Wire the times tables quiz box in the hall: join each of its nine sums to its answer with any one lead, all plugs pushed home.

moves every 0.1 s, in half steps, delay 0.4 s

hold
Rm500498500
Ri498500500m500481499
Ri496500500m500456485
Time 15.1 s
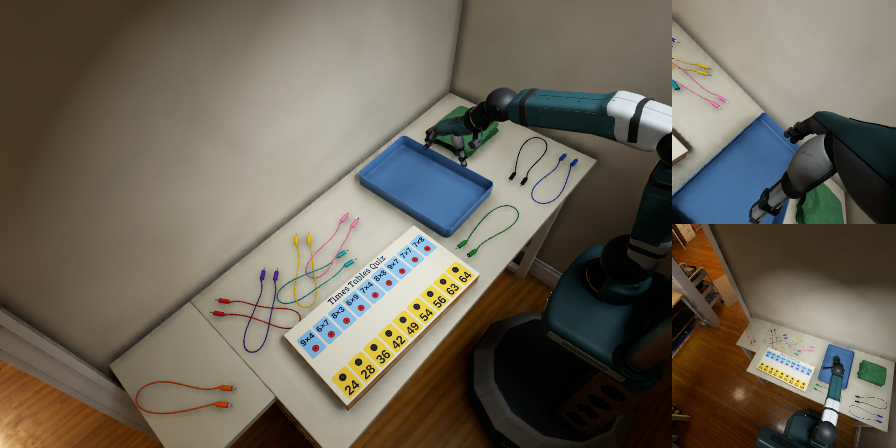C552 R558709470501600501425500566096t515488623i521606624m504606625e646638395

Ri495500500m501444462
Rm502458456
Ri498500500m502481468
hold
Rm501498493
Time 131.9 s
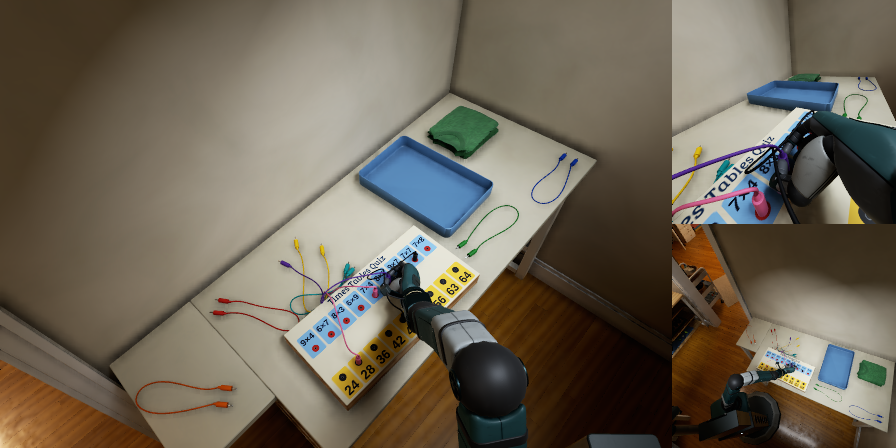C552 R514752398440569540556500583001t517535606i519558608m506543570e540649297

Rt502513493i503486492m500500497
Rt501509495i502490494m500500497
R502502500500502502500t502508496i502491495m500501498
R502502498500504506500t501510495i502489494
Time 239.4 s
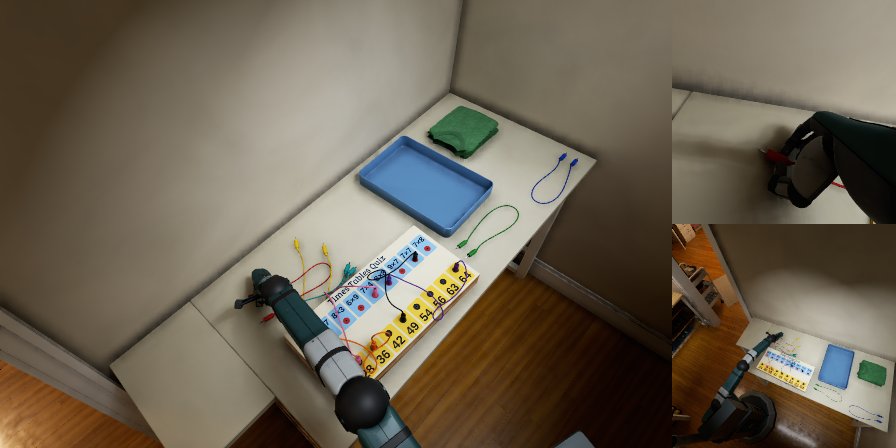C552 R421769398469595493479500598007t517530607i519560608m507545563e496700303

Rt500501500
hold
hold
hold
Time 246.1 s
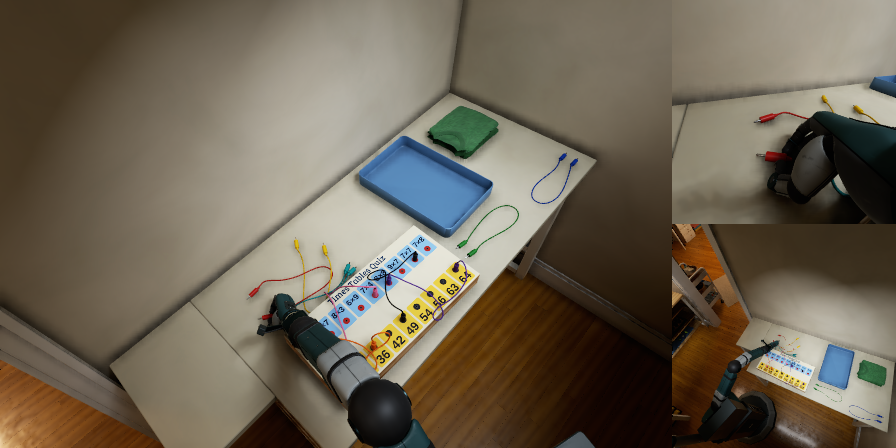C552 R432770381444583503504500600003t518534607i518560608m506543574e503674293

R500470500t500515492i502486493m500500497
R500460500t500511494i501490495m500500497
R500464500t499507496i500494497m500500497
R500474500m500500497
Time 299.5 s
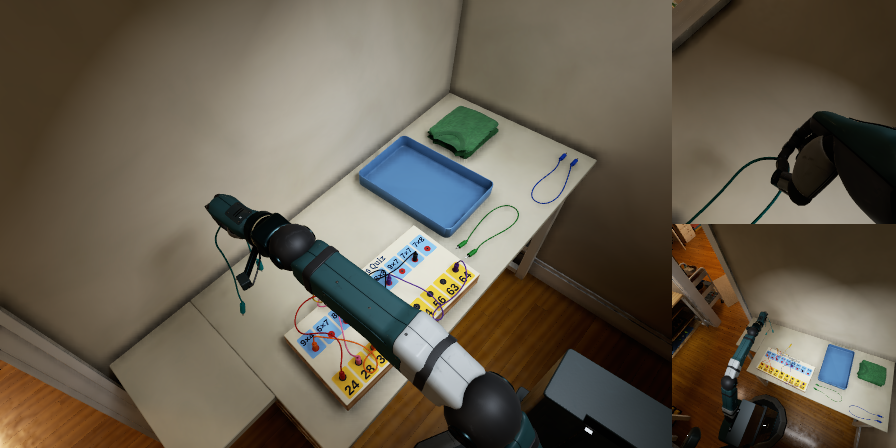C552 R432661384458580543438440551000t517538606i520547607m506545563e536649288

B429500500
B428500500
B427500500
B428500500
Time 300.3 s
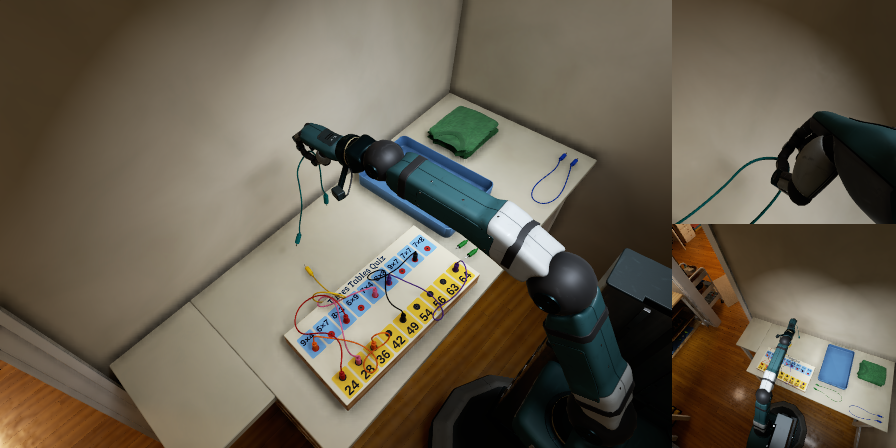C552 R472661430458580543439440551000t517538606i520547607m506545563e576649333

B439500500
B444500500
B448500500
B453500500
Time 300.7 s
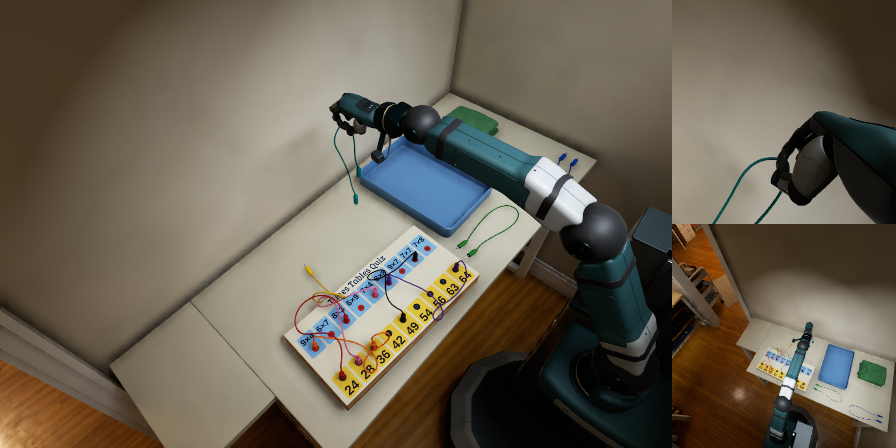C552 R491661453458580543439440551000t517538606i520547607m506545563e595649356

B458500500
B463500500
B469500500
B476500500
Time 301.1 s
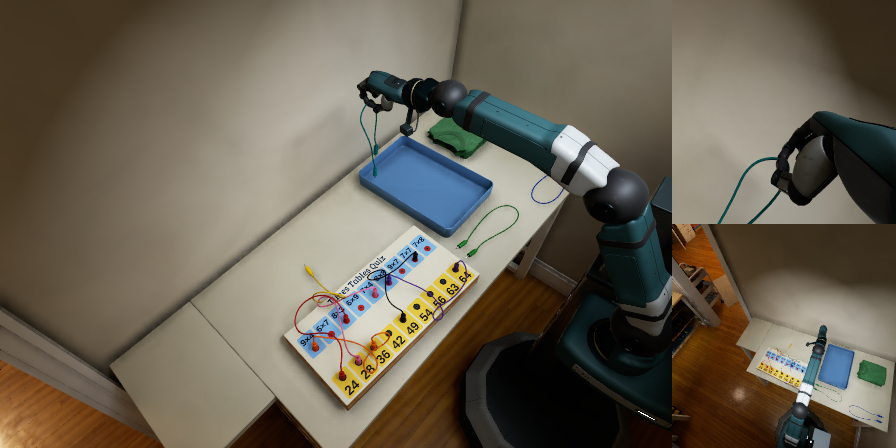C552 R507661472458580543439440551000t517538606i520547607m506545563e612649376

B483500500
B489500500
hold
hold
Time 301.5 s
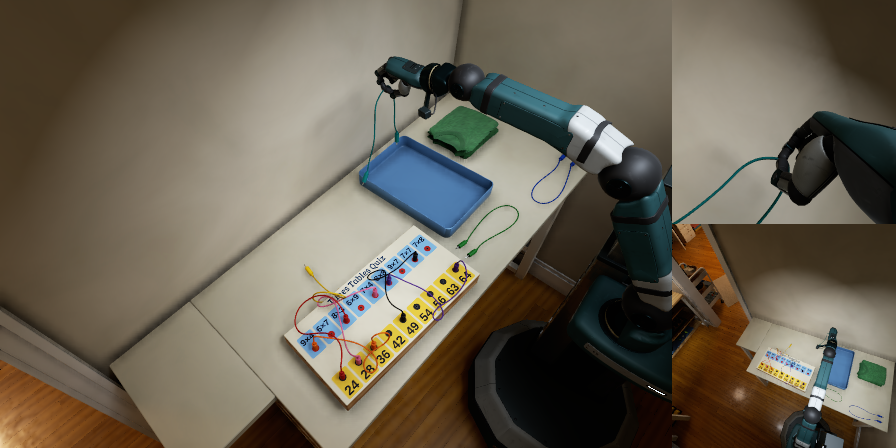C552 R517661483458580543439440551000t517538606i520547607m506545563e622649388

hold
hold
hold
hold
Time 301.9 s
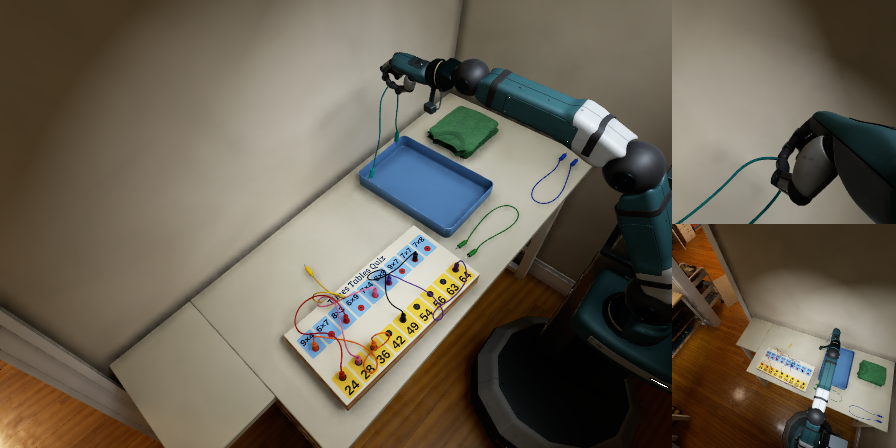C552 R519661486458580543439440551000t517538606i520547607m506545563e626649392

hold
hold
hold
hold
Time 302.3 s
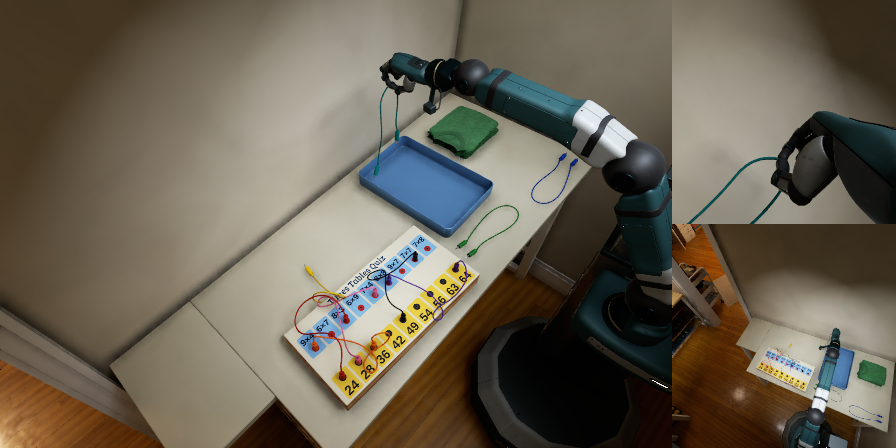C552 R519661486458580543439440551000t517538606i520547607m506545563e626649392

hold
hold
hold
hold
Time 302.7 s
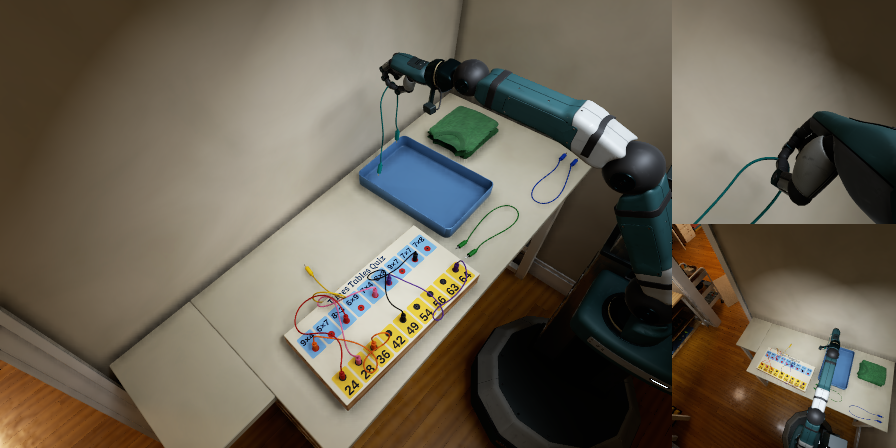C552 R519661486458580543439440551000t517538606i520547607m506545563e626649392

hold
hold
hold
R498502500498500500500
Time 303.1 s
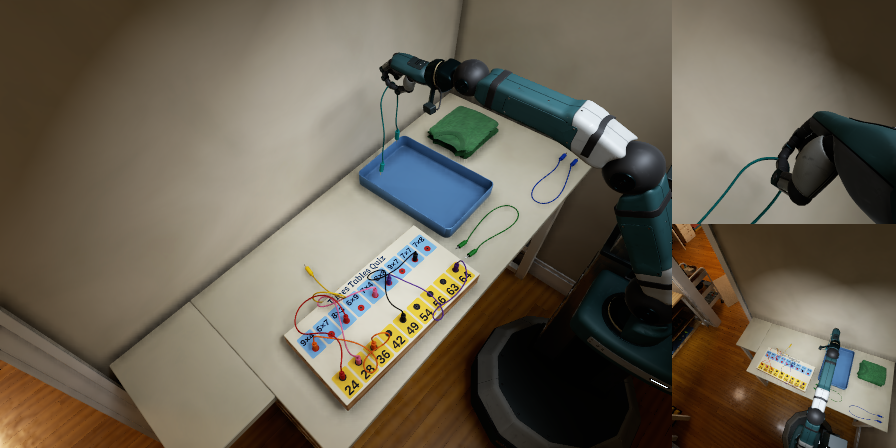C552 R519661486458580543439440551000t517538606i520547607m506545563e626649392

R496506500
R492512502494502502500
R486518503488502503500
R478526505484504505500
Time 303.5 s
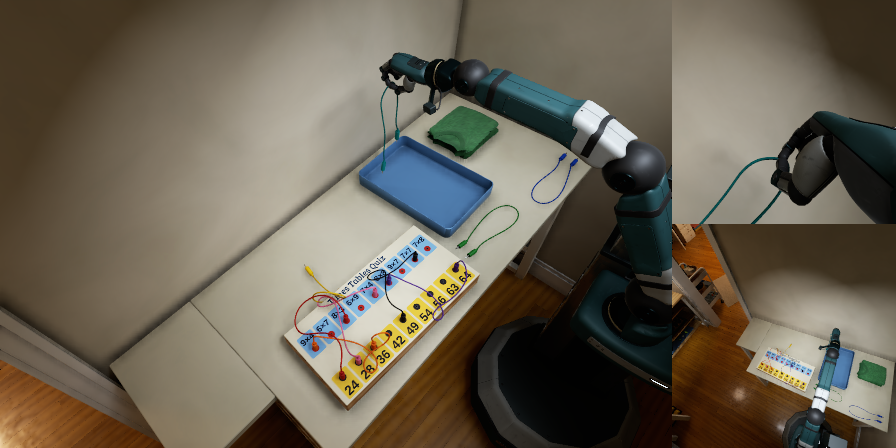C552 R519661486458580543439440551000t517538606i520547607m506545563e626649392

R472530507480504507500
R464530508477506511500
R458532508473508515500
R453538510471510517500
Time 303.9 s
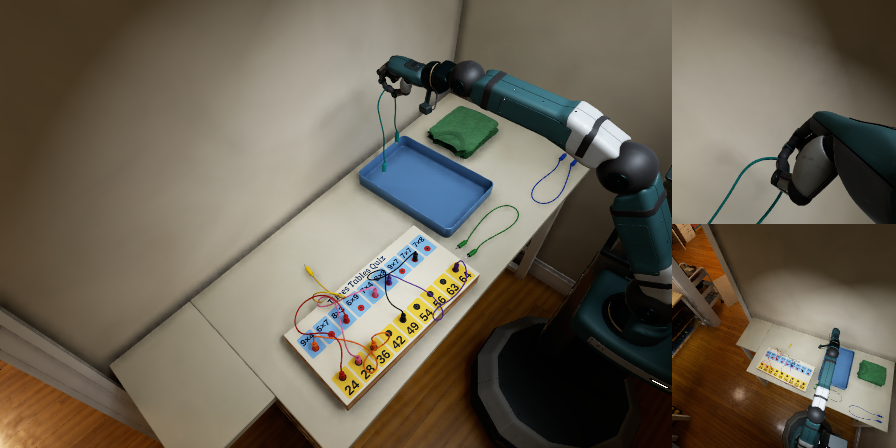C552 R517665486457582538440443556000t517538606i520547607m506545563e624651394

R451546510469510517500
R450554508469512517500
R450558506469512517500
R454560504471510515500
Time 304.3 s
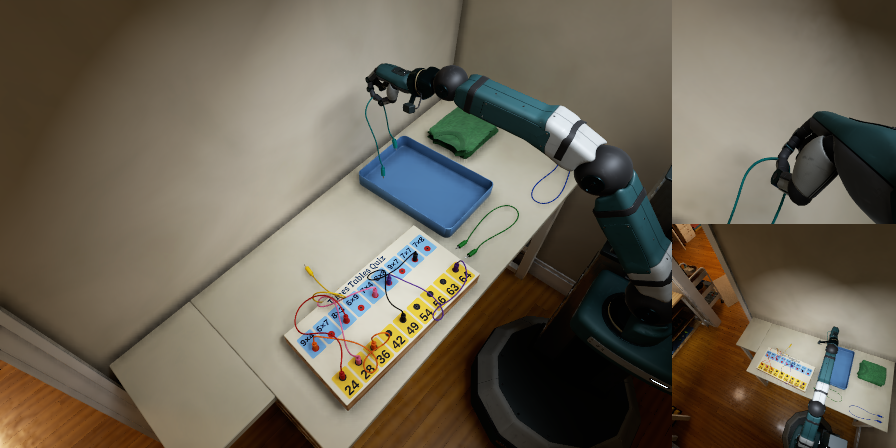C552 R508672488451584525449449569000t517538606i520547607m506545563e617657398

R460558498475510511500
R467558488478508507500
R471558479480504503500
R478562467482502497500
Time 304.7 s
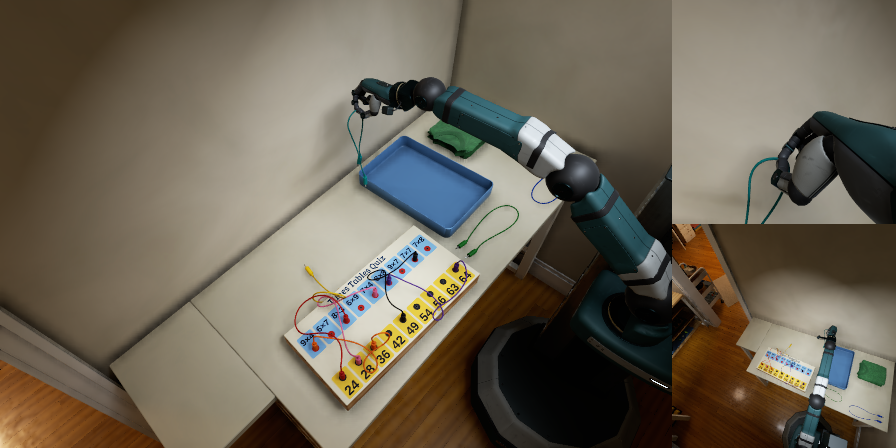C552 R497684489443581510461462584000t517538606i520547607m506545563e609667404

R484566459484498491500
R488564451487496487500
R489564443487494485500
R487564435489494485500t503518488
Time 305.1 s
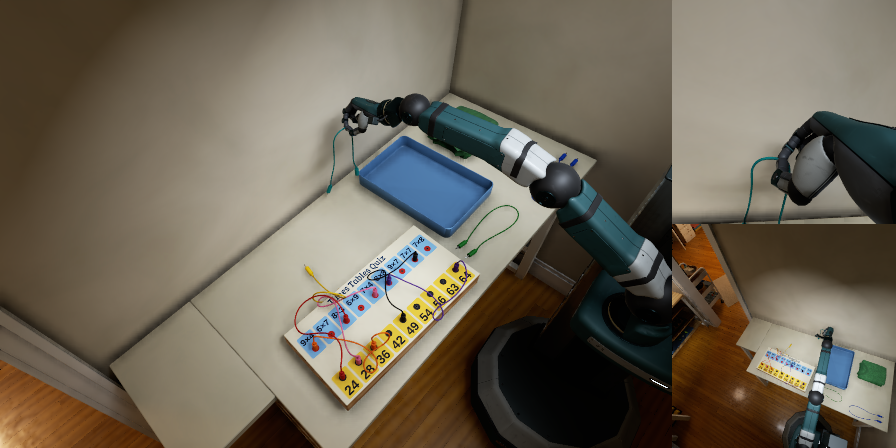C552 R490697485440580499466475591000t517538606i520547607m506545563e603675407

R489564429489492487500
R490564425493492488500
R492566426492490490500
R492570428494490492500
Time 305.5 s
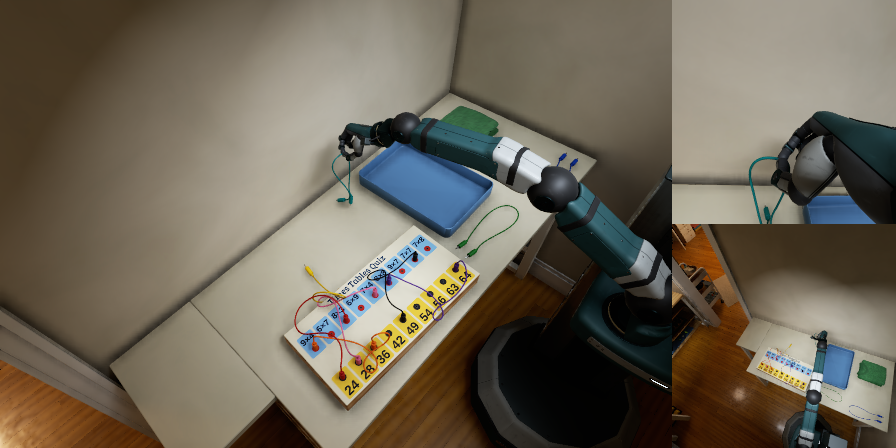C552 R487711474448584489462488592000t517538606i520547607m506545563e601675404

R491574429496490494500
R491578435498490496500
R491582437498492496500
R493582442498492498500
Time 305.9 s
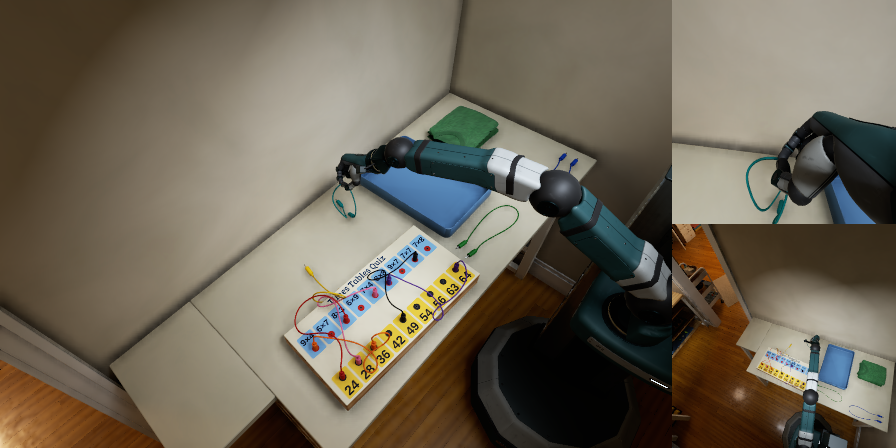C552 R485726458455587480455497589000t517538606i520547607m506545563e600672399

R493580444500492500500
R495570448500492500500
R494564450500494500500
R496556456500494500500
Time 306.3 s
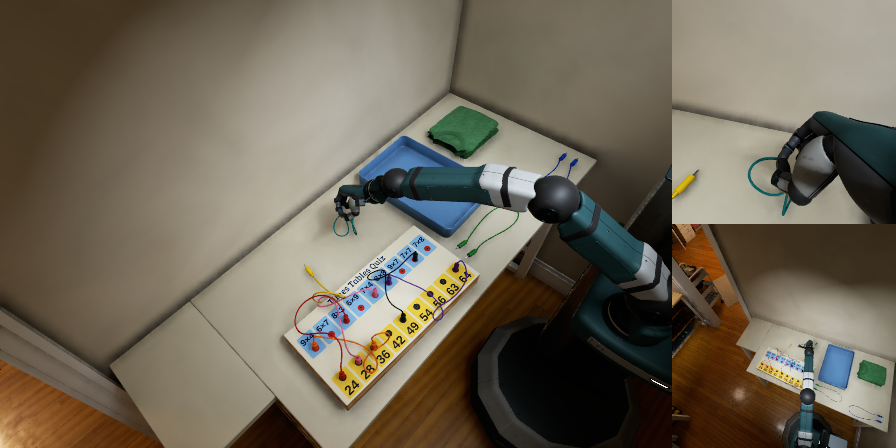C552 R483744444460588476449500586000t517538606i520547607m506545563e597672394

R496548460500494500500
R496536468500496500500
R497530472500496500500
R499522476
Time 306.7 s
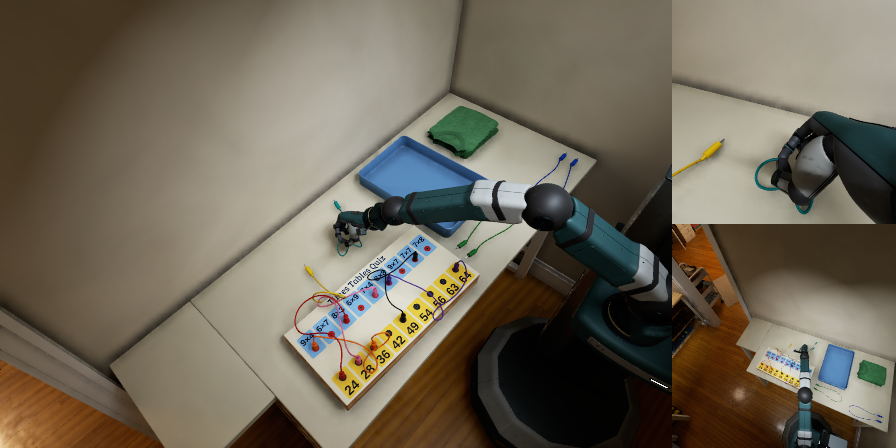C552 R482759432461588474444500583000t517538606i520547607m506545563e594675392

R499514482500498500500t503518489i504485487
R499506488t502511494i502494493m500500502
Rt500495499i498512501m500498504
R500500496500500500500t499486500i497523502m500499507
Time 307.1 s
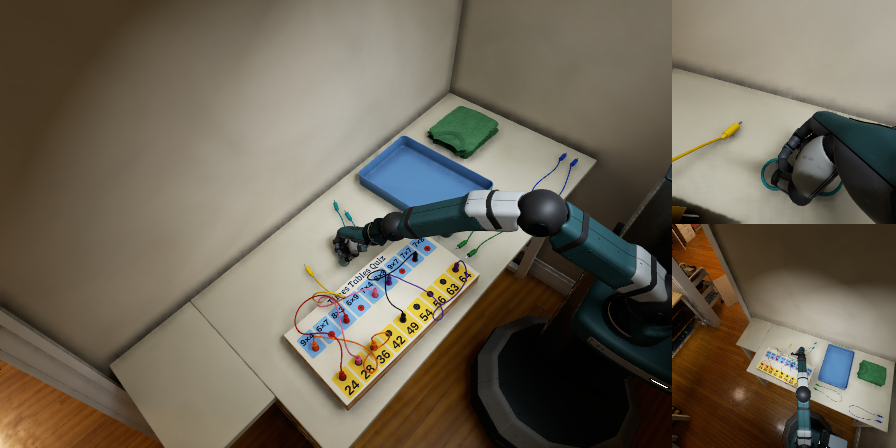C552 R482767426462588473441500581000t517538606i520547607m506545563e592677390

R500500498t500483501i497520500m500499505
Ri498517500m500500503
Ri499507499m500500505
hold
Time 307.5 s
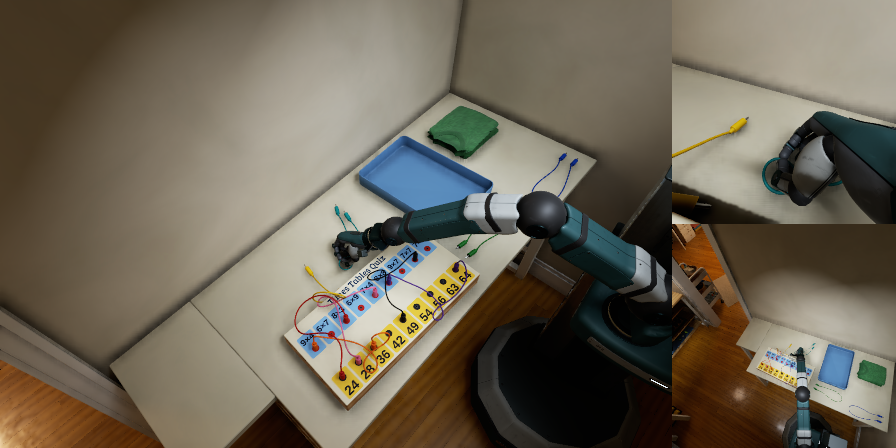C552 R481768424462588472441500581000t517536606i519553607m506544566e591677389

Rt500500499
R500498500
R500492500
R500482500
